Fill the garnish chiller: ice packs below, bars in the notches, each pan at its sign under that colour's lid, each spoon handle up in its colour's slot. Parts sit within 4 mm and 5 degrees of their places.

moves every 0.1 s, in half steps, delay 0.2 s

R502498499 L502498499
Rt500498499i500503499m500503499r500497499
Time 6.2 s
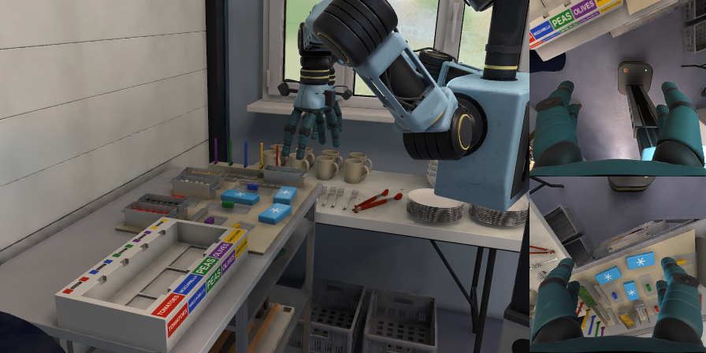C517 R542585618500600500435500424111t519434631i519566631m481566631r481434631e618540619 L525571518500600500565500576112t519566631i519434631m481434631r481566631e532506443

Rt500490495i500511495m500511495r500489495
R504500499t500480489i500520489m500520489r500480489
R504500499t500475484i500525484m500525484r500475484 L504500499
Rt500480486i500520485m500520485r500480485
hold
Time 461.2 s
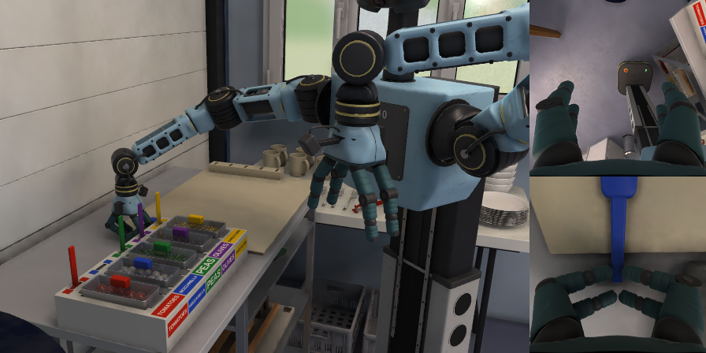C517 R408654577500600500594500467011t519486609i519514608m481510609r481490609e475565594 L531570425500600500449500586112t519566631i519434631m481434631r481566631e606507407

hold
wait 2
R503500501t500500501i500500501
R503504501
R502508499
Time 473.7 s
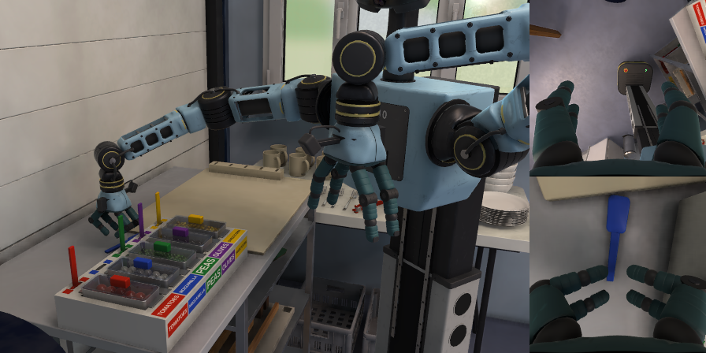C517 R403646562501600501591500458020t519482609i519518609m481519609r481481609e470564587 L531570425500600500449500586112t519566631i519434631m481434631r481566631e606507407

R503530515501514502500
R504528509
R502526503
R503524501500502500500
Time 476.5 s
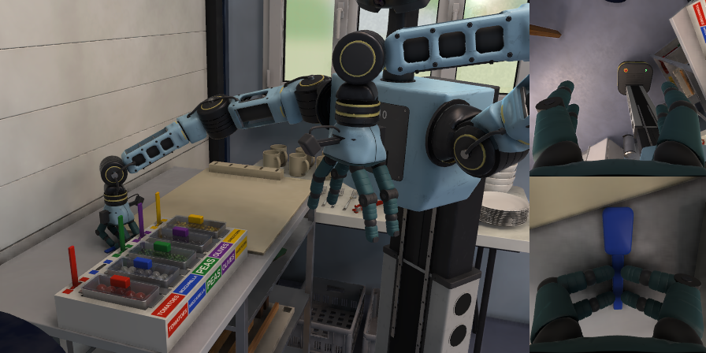C517 R403656567500600500584500446005t519489608i519511607m481511608r481489607e471569584 L531570425500600500449500586112t519566631i519434631m481434631r481566631e606507407

R503478501t500502499i500497499m500497498r500503499
R503480501t500503502i500497502m500497502r500503502
Rt500503502
R502492499t500503502i500497503m500498503r500503503
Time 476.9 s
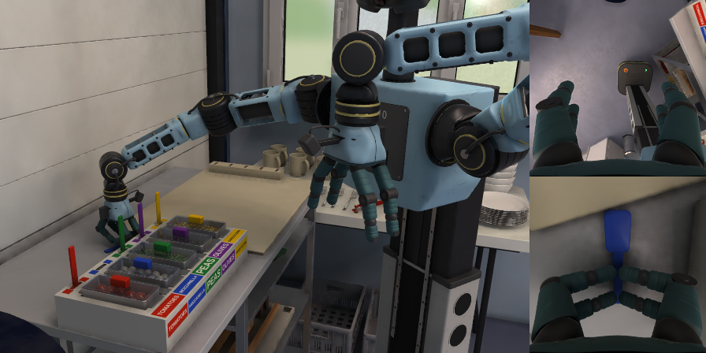C517 R403653567500600500584500446001t519491607i519508607m481508606r481492606e471567586 L531570425500600500449500586112t519566631i519434631m481434631r481566631e606507407

Rt500500501i500500501m500500501r500500501
Rt500502498i500497498m500497498r500503498
Rm500497498r500503498
Ri500497498
R504498499500498500500t500500499i500500499m500500499r500500499
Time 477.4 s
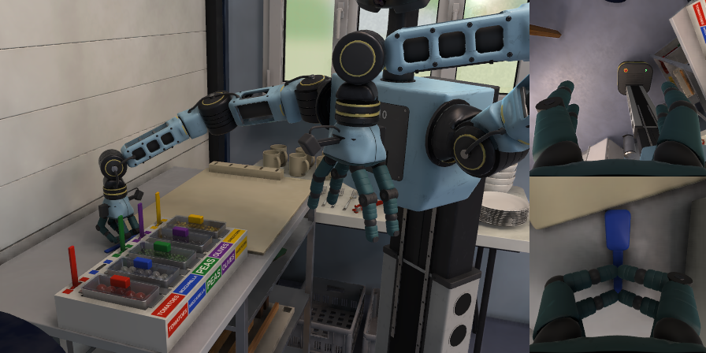C517 R403652567500600500584500446000t519493609i519506609m481507609r481494609e471567586 L531570425500600500449500586112t519566631i519434631m481434631r481566631e606507407

Rt500495500i500505500m500505500r500495500
R503502498t500492500i500509500m500508500r500491500
R503506498500498500500t500492501i500508501m500508501
R503510498
R503514501m500503500
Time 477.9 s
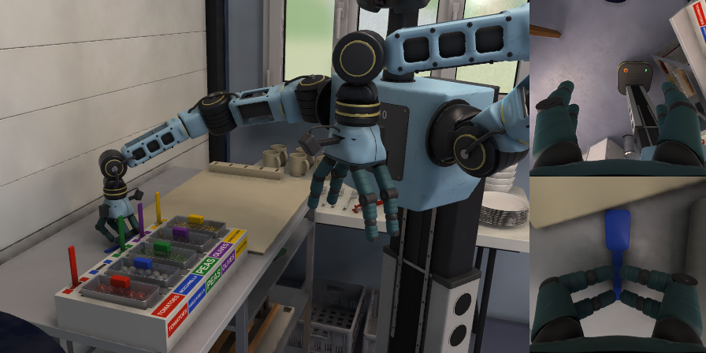C517 R403652567500600500585500447007t519488609i519511609m481511609r481489609e471567586 L531570425500600500449500586112t519566631i519434631m481434631r481566631e606507407

R503514501t500499500
R503514501i500501500
R503510501
R502508499
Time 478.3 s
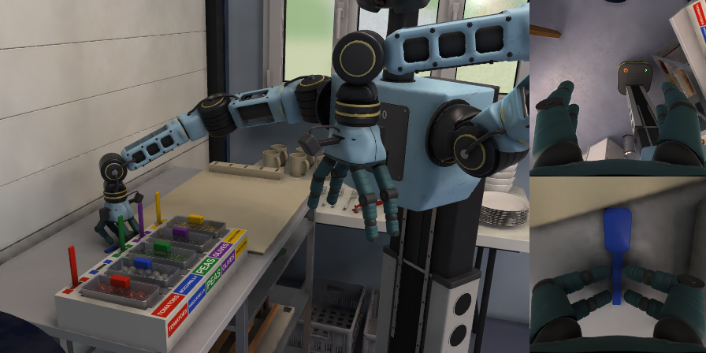C517 R403655566501600500585499447014t519484609i519515609m481515609r481485609e471568585 L531570425500600500449500586112t519566631i519434631m481434631r481566631e606507407

hold
hold
hold
hold
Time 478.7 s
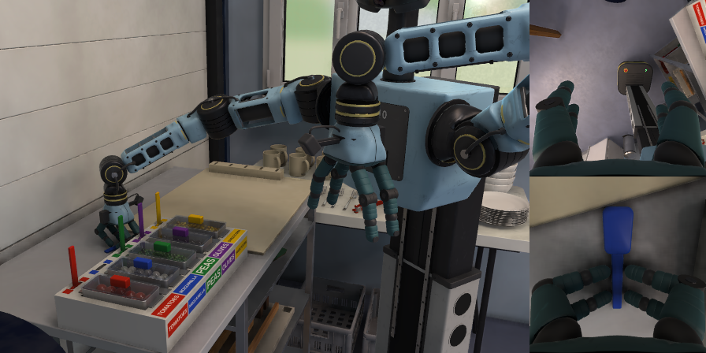C517 R403656566501600500585500447015t519484609i519516609m481515609r481485609e471569584 L531570425500600500449500586112t519566631i519434631m481434631r481566631e606507407

Rt500505500i500495500m500495500r500505500
hold
Rt500505500i500495500m500495500
Rt500505500i500495500m500495500r500505500
Rt500501499i500498498m500499499r500501499
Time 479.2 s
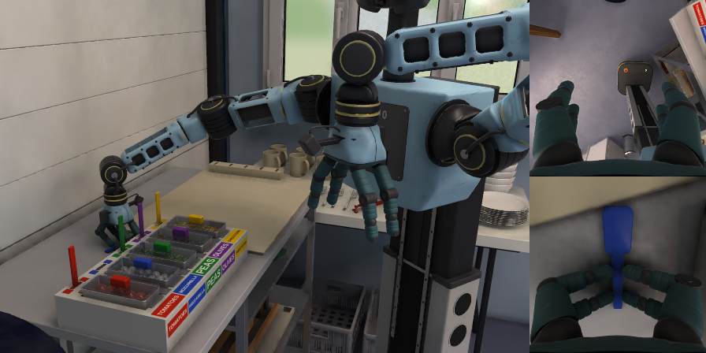C517 R403656566500600500585500447008t519488609i519512609m481512609r481488609e470569584 L531570425500600500449500586112t519566631i519434631m481434631r481566631e606507407

Rt500502498i500496497m500497498r500503498
Rt500503498i500495497m500495497r500504497
R503500501t500504498i500495497r500505497
Ri500494497r500506497
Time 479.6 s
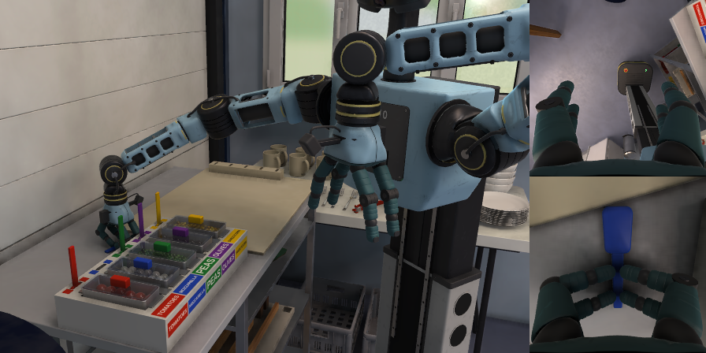C517 R403656566500600500585500447003t519490609i519510609m481510608r481490608e470569584 L531570425500600500449500586112t519566631i519434631m481434631r481566631e606507407

Rm500494496
R503498501t500504497i500493496
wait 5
R504498502
hold
hold
hold
hold
R504496502499500503500
R504492502
R504488502
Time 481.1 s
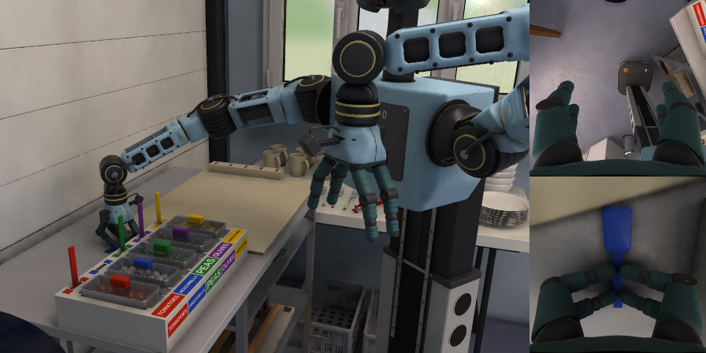C517 R403656566500600500585500447003t519490609i519510609m481510609r481490609e471568585 L531571425500600500449500586112t519566631i519434631m481434631r481566631e606507407

R502486503
R502484503
R502484503
R504484502
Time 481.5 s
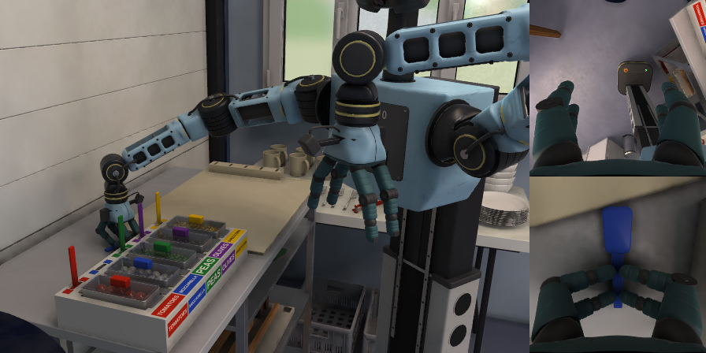C517 R403655566499600500585500448003t519490609i519510609m481510609r481490609e471568586 L531571425500600500449500586112t519566631i519434631m481434631r481566631e606507407

R504486502
R504488502
hold
hold
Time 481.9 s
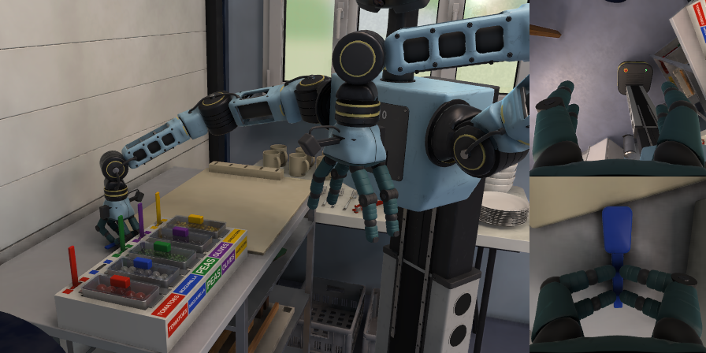C517 R403653567499600500585500447003t519490609i519510609m481510609r481490609e471567587 L531570425500600500449500586112t519566631i519434631m481434631r481566631e606507407

hold
hold
hold
R503498501
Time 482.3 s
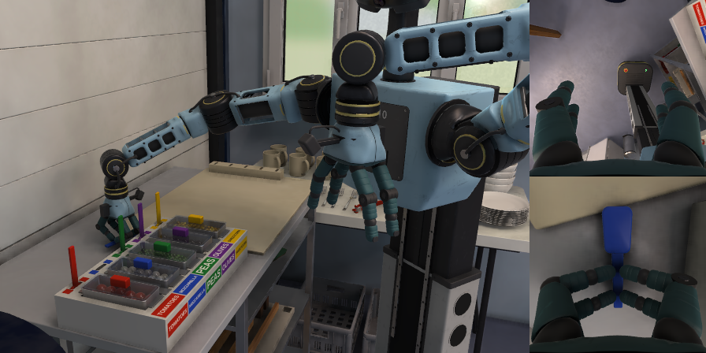C517 R403652567499600500585500447003t519490609i519510609m481510609r481490609e471566587 L531570425500600500449500586112t519566631i519434631m481434631r481566631e606507407

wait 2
R504496502500488500500
R503494505500476500500
R505492511500464500500
R506492517500456500500
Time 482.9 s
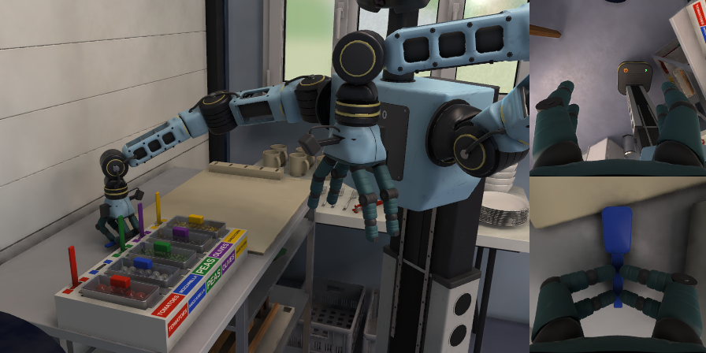C517 R403652567499600500586500448003t519490609i519510609m481510609r481490609e471566587 L531570425500600500449500586112t519566631i519434631m481434631r481566631e606507407

R509492525500452500500
R512492530500448500500
R515492538500448500500
R520492545500448500500
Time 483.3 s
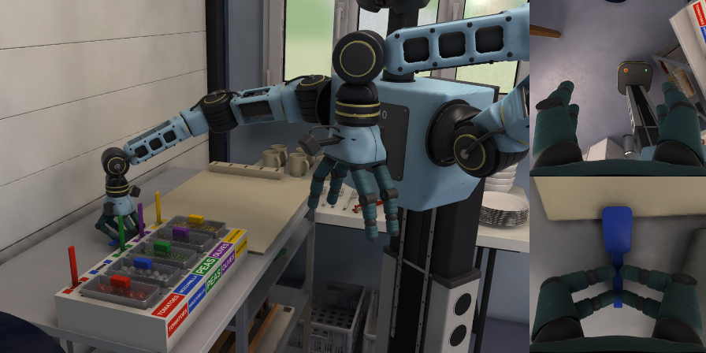C517 R404651569500600500595500468003t519490609i519510609m481510609r481490609e472566589 L531570425500600500449500586112t519566631i519434631m481434631r481566631e606507407

R527494556500448500500
R535494565500448500500
R544496574500448500500
R551496581500448500500
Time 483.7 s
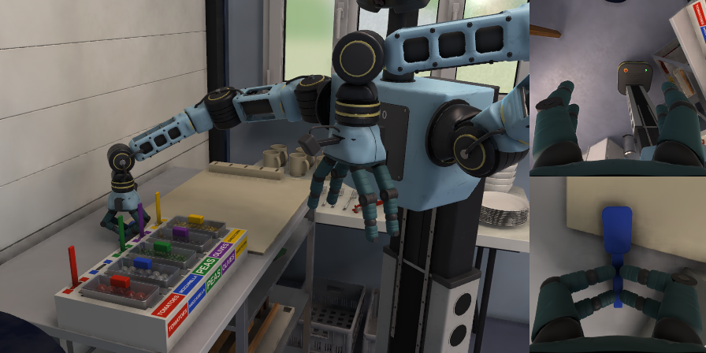C517 R406650576500600500600500496003t519490609i519510609m481510609r481490609e475564594 L531570425500600500449500586112t519566631i519434631m481434631r481566631e606507407

R555496581500448500500
R555496574500448500500
R555496562500448500500
R553496552500448500500
